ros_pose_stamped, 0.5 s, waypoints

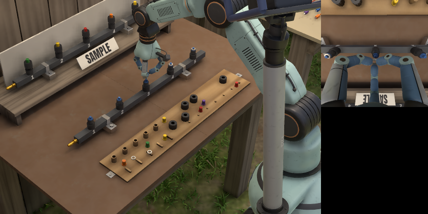R 562 -4 920, 0 0 -100, 50 87 0, 10, tips 0 -14 132, 11 7 132, -11 6 131. Base. Camera -495 1148 2109, 49 -57 -65, -75 -66 2
pose: {position: {x: 0.5624, y: -0.0035, z: 0.9202}, orientation: {x: -0.258, y: -0.966, z: 0.000, w: 0.001}}
gripper: {position: 0.0100}
thumb: {thumb_x: 0.0000, thumb_y: -0.0137, thumb_z: 0.1317}
index: {index_x: 0.0112, index_y: 0.0066, index_z: 0.1316}
middle: {middle_x: -0.0108, middle_y: 0.0060, middle_z: 0.1314}
base: {forward: 0.0000, left: 0.0000, turn_left: 0.000}

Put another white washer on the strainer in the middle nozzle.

pose: {position: {x: 0.5655, y: 0.0004, z: 0.9162}, orientation: {x: -0.257, y: -0.966, z: -0.002, w: 0.000}}
gripper: {position: 0.0000}
thumb: {thumb_x: 0.0000, thumb_y: -0.0074, thumb_z: 0.1269}
index: {index_x: 0.0032, index_y: -0.0004, index_z: 0.1246}
middle: {middle_x: -0.0028, middle_y: 0.0012, middle_z: 0.1255}
base: {forward: -0.0002, left: 0.0001, turn_left: 0.000}
